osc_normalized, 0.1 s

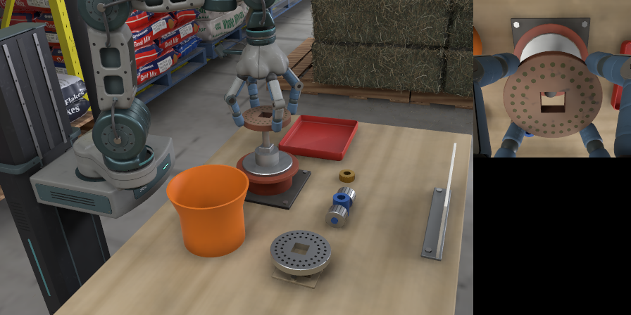R 488 52 184, 0 0 -100, 74 67 0, 101, tips 0 -58 157, 60 0 158, 0 61 157, -60 0 158. Base. Camera 826 -833 605, -37 79 -48, 92 38 -8

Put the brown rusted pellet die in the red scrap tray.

[0.016, 0.083, 0.044, 0.000, 0.000, 0.000, -0.08, 0.000, 0.000, 0.000, 0.000, 0.000, 0.000, 0.000, 0.000, 0.000, 0.000, 0.000, 0.000, 0.000, 0.000, 0.000]
